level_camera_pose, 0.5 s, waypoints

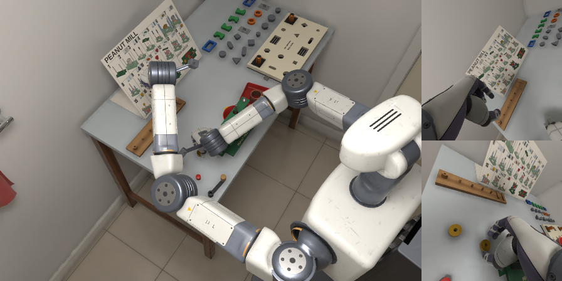R -66 1230 723, 0 100 -1, -38 1 93, 37, tips 15 21 124, 23 73 125, 6 73 125, -10 40 66, -21 39 60. L -182 965 790, -1 100 0, 44 0 -90, 15, tips 15 -25 125, 15 -68 125, 6 -43 74, -10 -40 66, -21 -40 59. Base. Camera 1268, -2 85 53, 100 2 0
R483807431500600499462501593037t500500500i500500500m500500500r500500500l500500500 L454741448499600500544500410015t500500500i500500500m500500500r500500500l500500500 B500500500

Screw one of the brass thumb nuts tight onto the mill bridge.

R484813431500600499462501593037 L454741448499600500544500410016i499500500
